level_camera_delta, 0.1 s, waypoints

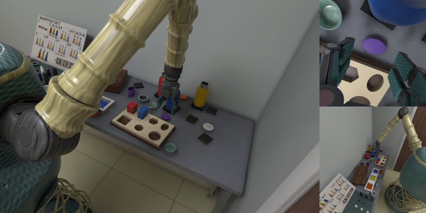R 108 677 829, 0 100 1, 91 1 -40, 67. Base. Camera 765, 7 63 77, 99 -10 0

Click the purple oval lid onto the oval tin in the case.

R504510500500500499500 B500500500
